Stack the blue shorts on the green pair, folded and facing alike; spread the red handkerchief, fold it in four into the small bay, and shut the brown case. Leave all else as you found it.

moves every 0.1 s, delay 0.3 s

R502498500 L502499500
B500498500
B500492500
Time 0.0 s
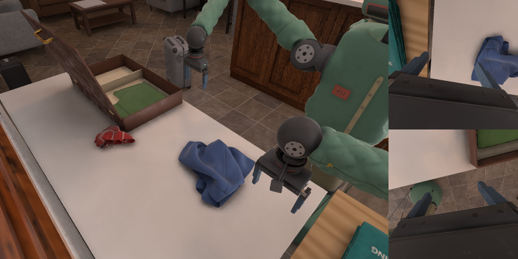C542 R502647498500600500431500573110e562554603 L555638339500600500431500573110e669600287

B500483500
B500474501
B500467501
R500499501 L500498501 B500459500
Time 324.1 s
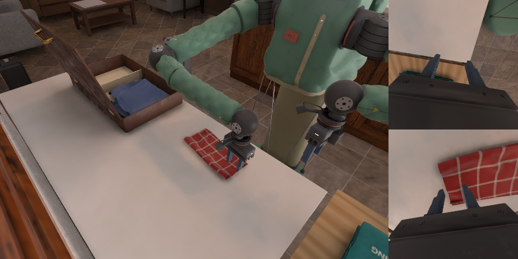C542 R540678396497600503437496578042e467614495 L593639375492599493578510562061e716578338

R500506501
R500505501
hold
hold
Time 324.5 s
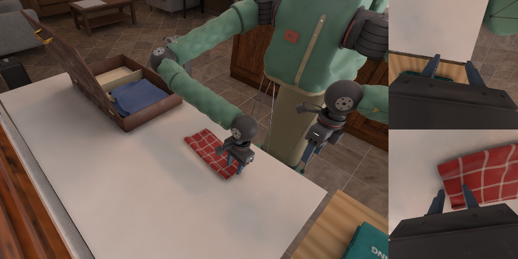C542 R540681395497600503438496578042e467616495 L593639375492599493578510562061e716578338

hold
R500499502500500500496
R499500503500500500490
R498500504
R498500504500500501490e500499499
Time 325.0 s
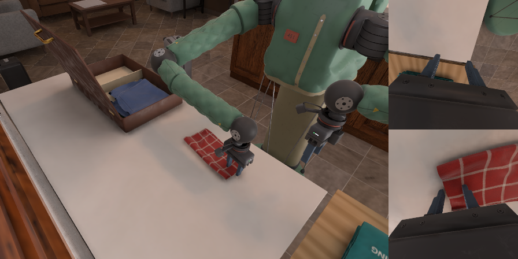C542 R540683395497600503438496578042e468617495 L593639375492599493578510562061e716578338

R498500504e500498498
R499500503500500500490
R498500504
R499500504500500500494
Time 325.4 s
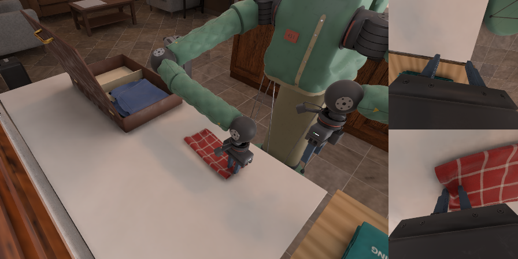C542 R539683396497600503438496578022e467616496 L593639375492599493578510562061e716578338

R499500504
R499500503500500500495
R499500503
hold
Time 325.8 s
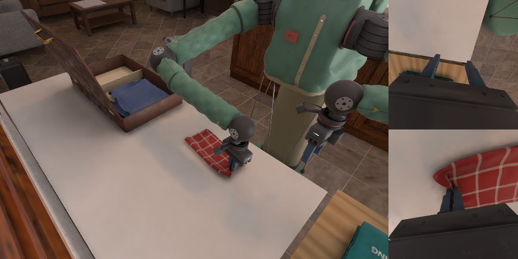C542 R539683397497600503438496578004e466616497 L593639375492599493578510562061e716578338

R499499502
R499498502
R500497502
R500496502 L500498502
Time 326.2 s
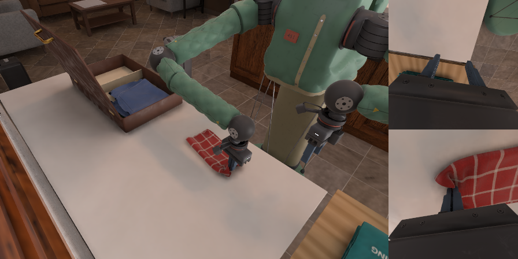C542 R538682397497600503438496578002e466616497 L593639375492599493578510562061e716578338

R500496502
hold
hold
hold
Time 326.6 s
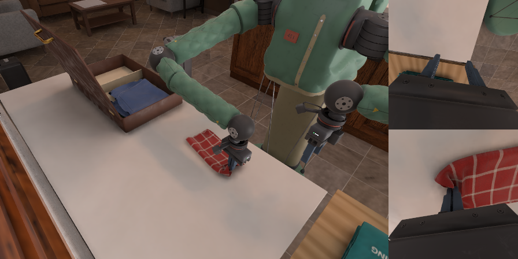C542 R538682398497600503438496578002e466616498 L593639375492599493578510562061e716578338

hold
R500494502
R500490502499500499500
R499487502498500499500
R499488503498500498500
R498487504498500498500
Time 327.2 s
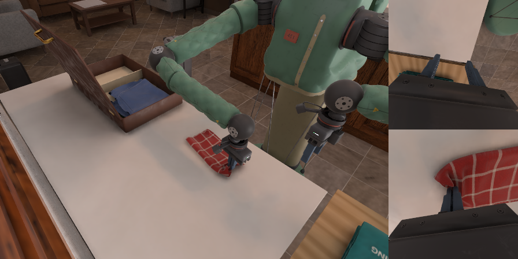C542 R538680398497600503438496578002e465615498 L593639375492599493578510562061e716578338

R498487504498500498500
R498487505498500498500
R497487506498500498500
R495487508497500498500
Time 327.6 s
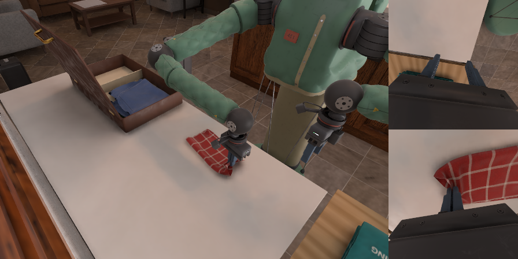C542 R537676399499600500438499578002e464614501 L593639375492599493578510562061e716578338

R494487510497500497500e493495514
R493487511497500497500
R492487511497500497500
R495491507
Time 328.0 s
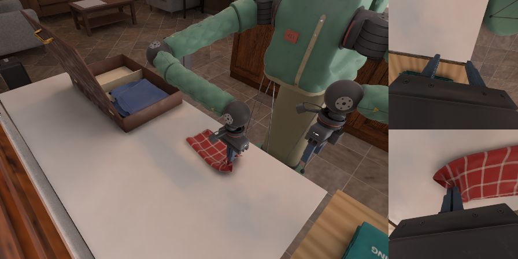C542 R536671401502600497438504578002e461612507 L593639375492599493578510562061e716578338

R498496504499500499500
hold
hold
hold
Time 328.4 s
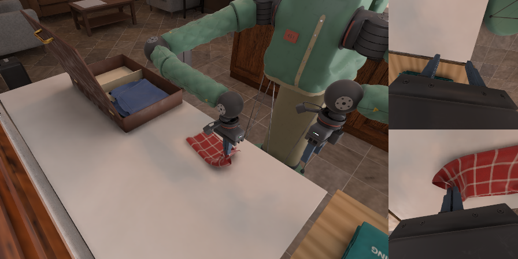C542 R533667404506600494438509578002e459611512 L593638375492599493578510562061e716578338

hold
R499497502
R495493508498500499500
R490488515495500497500
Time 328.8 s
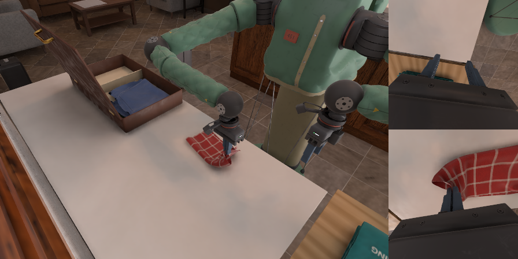C542 R533667404506600494438509578002e459611512 L593639375492599493578510562061e716578338

R487487520494500496500
R487488520494500496500
R488491520495500496500
R488495519495500496500
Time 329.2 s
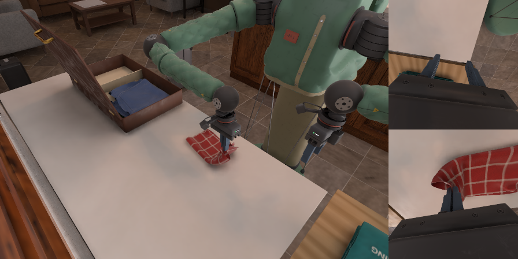C542 R530664409509599489438515577002e456610521 L593639375492599493578510562061e716578338

R487498519494500496500
R486500521494500496500e497501538
R486503522494500495500
R486504521494500495500
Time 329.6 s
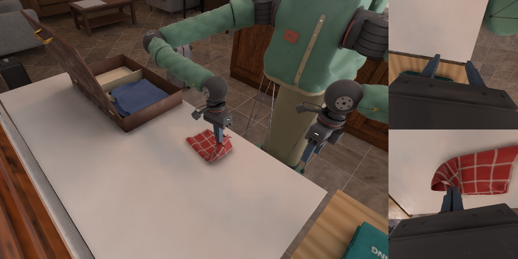C542 R524661416514597481440524576002e454611536 L593639375492599493578510562061e716578338

R486507520494500495500
R487506518494500496500
R489507517495500496500
R491508515495500497500
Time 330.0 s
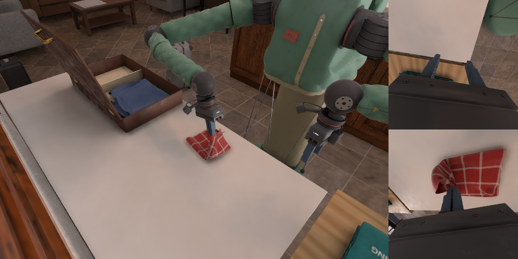C542 R519664425521594473441534574002e453612554 L593639375492599493578510562061e716578338

R492509514496500497500
R492509513496500497500
R492509512496500497500
R493510511496500497500
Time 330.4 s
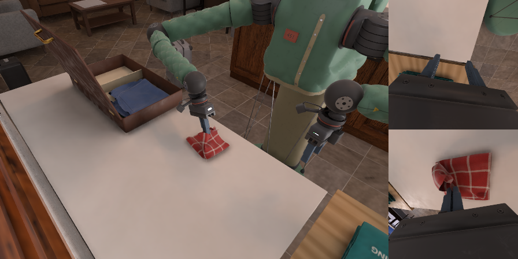C542 R514667431526591467443542571002e454613567 L593639375492599493578510562061e716578338

R494510510497500497500
R496511509497500498500
R496511508497500498500e503503510
R497510506497500498500e502501508
